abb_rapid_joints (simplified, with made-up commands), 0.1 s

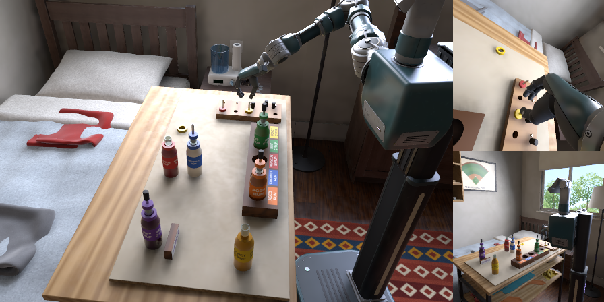R joints 68 107 -91 123 47 -47 67, 372 -474 136, 0 0 -100, 87 -50 0, 23, tips 15 28 124, 24 66 125, 7 66 125, -10 41 66, -21 39 60. Torso joints 719. Base. Camera 630 845 934, -11 -77 -63, -99 13 2
MoveAbsJ [68.2,107.3,-91.2,122.5,46.7,-46.9,66.8], v10, fine, tool0;
g_MoveTo 22.8;
Set_thumb [14.5,27.8,124.2];
Set_index [23.6,65.6,125.3];
Set_middle [6.5,65.6,125.3];
Set_ring [-9.6,40.5,66.3];
Set_little [-21.4,39.0,59.5];
Set_torso [719.3];
Set_base [0.0,0.0,0.0];

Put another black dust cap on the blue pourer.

MoveAbsJ [66.1,111.3,-94.5,119.0,46.4,-38.8,64.7], v300, fine, tool0;
g_MoveTo 22.4;
Set_thumb [14.6,27.7,124.2];
Set_index [23.6,65.4,125.3];
Set_middle [6.5,65.7,125.3];
Set_ring [-9.6,40.6,65.8];
Set_little [-21.1,39.1,59.0];
Set_base [0.2,0.0,0.0];
